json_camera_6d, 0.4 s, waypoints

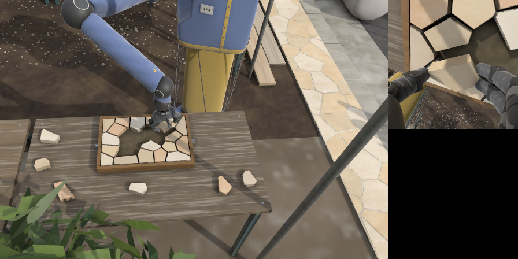R -144 -29 1617, -2 34 94, -94 32 -14, 76, tips 0 -51 177, 15 47 178, -15 50 178. Base. Camera 1369, 9 -61 -79
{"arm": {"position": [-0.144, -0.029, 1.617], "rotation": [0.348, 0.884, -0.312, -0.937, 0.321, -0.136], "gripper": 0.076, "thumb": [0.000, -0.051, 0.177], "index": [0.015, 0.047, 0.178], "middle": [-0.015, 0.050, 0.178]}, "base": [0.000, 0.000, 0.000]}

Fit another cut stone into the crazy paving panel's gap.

{"arm": {"position": [-0.141, -0.022, 1.628], "rotation": [0.383, 0.873, -0.300, -0.923, 0.357, -0.140], "gripper": 0.062, "thumb": [0.000, -0.030, 0.173], "index": [0.015, 0.031, 0.176], "middle": [-0.015, 0.033, 0.176]}, "base": [0.000, 0.000, 0.000]}
